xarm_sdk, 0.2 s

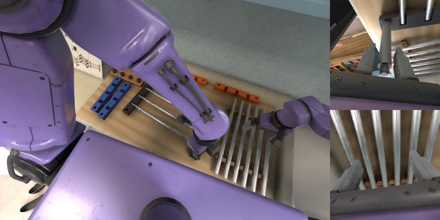R 399 -300 84, 0 0 -100, 0 100 0, 94. L 222 -80 144, -14 -21 -97, 82 -57 0, 38. Base. Head 20 64. Camera 109 21 635, 41 15 -90, 34 -94 0
right.set_servo_cartesian([399.3, -300.5, 84.3, 180.0, 0.1, 179.9])
right.set_gripper_position(850)
left.set_servo_cartesian([222.1, -80.0, 144.5, 179.8, 14.9, 55.0])
left.set_gripper_position(343)
base.move(0.0, 0.0, 0.0)
head.move(20.0, 63.9)

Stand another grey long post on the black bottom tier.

right.set_servo_cartesian([399.5, -300.4, 84.0, 180.0, 0.1, 179.9])
left.set_servo_cartesian([223.7, -78.6, 152.4, 179.8, 14.9, 55.0])
base.move(0.1, 0.0, 0.0)
